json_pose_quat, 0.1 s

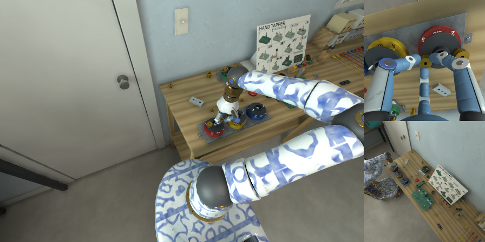R 333 -217 80, 1 -1 -100, 66 75 0, 20, tips 0 -16 145, 17 9 146, -16 9 146. Base. Head -22 55. Camera 7 124 676, 53 -21 -82, -37 -93 0
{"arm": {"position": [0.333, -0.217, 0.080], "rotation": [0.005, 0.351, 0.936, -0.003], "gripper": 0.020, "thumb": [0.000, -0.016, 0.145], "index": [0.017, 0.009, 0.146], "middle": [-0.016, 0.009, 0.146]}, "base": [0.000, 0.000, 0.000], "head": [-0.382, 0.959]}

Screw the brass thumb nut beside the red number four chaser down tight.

{"arm": {"position": [0.331, -0.216, 0.080], "rotation": [0.005, 0.485, 0.874, -0.004], "gripper": 0.004, "thumb": [0.000, -0.006, 0.140], "index": [-0.001, 0.000, 0.136], "middle": [0.001, -0.001, 0.136]}}
